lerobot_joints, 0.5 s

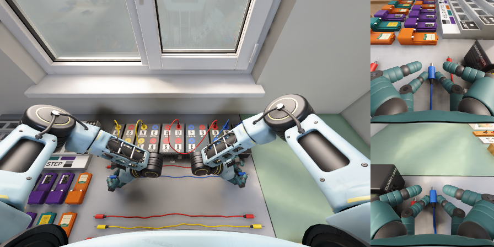R joints 81 7 -139 97 80 -102 -82, 325 -243 29, 2 -87 -50, -100 -2 0, 32, tips 19 -24 109, 19 24 109, -19 16 133, -19 -11 132. L joints 77 24 -135 105 66 -108 -83, 311 305 29, -1 87 -50, 100 1 0, 32, tips 19 24 109, 19 -24 109, -19 -15 133, -19 12 133. Torso joints 723. Base. Head 0 53. Camera 128 1 634, 60 0 -80, 0 -100 0
{"right_j1.pos": 81.4, "right_j2.pos": 7.0, "right_j3.pos": -139.1, "right_j4.pos": 97.0, "right_j5.pos": 79.7, "right_j6.pos": -102.2, "right_j7.pos": -81.9, "right_grip.pos": 29, "right_thumb_x.pos": 18.6, "right_thumb_y.pos": -24.1, "right_thumb_z.pos": 109.1, "right_index_x.pos": 18.6, "right_index_y.pos": 24.1, "right_index_z.pos": 109.1, "right_middle_x.pos": -18.6, "right_middle_y.pos": 15.5, "right_middle_z.pos": 132.8, "right_ring_x.pos": -18.6, "right_ring_y.pos": -11.1, "right_ring_z.pos": 132.0, "left_j1.pos": 77.2, "left_j2.pos": 24.3, "left_j3.pos": -134.5, "left_j4.pos": 105.1, "left_j5.pos": 66.1, "left_j6.pos": -107.6, "left_j7.pos": -83.4, "left_grip.pos": 28, "left_thumb_x.pos": 18.6, "left_thumb_y.pos": 23.9, "left_thumb_z.pos": 109.2, "left_index_x.pos": 18.6, "left_index_y.pos": -24.1, "left_index_z.pos": 109.0, "left_middle_x.pos": -18.6, "left_middle_y.pos": -14.7, "left_middle_z.pos": 132.9, "left_ring_x.pos": -18.6, "left_ring_y.pos": 11.9, "left_ring_z.pos": 132.7, "t1.pos": 722.7, "forward.pos": 0.0, "left.pos": 0.0, "turn_left.pos": 0.0, "pan.pos": 0.0, "tilt.pos": 53.0}

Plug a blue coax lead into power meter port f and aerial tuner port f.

{"right_j1.pos": 91.4, "right_j2.pos": 15.8, "right_j3.pos": -132.9, "right_j4.pos": 110.3, "right_j5.pos": 81.3, "right_j6.pos": -100.7, "right_j7.pos": -77.6, "right_grip.pos": 28, "right_thumb_x.pos": 18.6, "right_thumb_y.pos": -24.2, "right_thumb_z.pos": 109.3, "right_index_x.pos": 18.6, "right_index_y.pos": 23.8, "right_index_z.pos": 109.3, "right_middle_x.pos": -18.6, "right_middle_y.pos": 0.7, "right_middle_z.pos": 127.6, "right_ring_x.pos": -18.6, "right_ring_y.pos": 7.4, "right_ring_z.pos": 123.6, "left_j1.pos": 85.1, "left_j2.pos": 28.8, "left_j3.pos": -121.8, "left_j4.pos": 113.4, "left_j5.pos": 73.6, "left_j6.pos": -108.4, "left_j7.pos": -74.0, "left_grip.pos": 29, "left_thumb_x.pos": 18.6, "left_thumb_y.pos": 24.0, "left_thumb_z.pos": 109.3, "left_index_x.pos": 18.6, "left_index_y.pos": -24.3, "left_index_z.pos": 109.1, "left_middle_x.pos": -18.6, "left_middle_y.pos": 1.5, "left_middle_z.pos": 126.7, "left_ring_x.pos": -18.6, "left_ring_y.pos": -4.7, "left_ring_z.pos": 126.4, "t1.pos": 723.7, "forward.pos": 0.1, "left.pos": 0.0, "turn_left.pos": 0.0, "pan.pos": 0.1, "tilt.pos": 53.0}
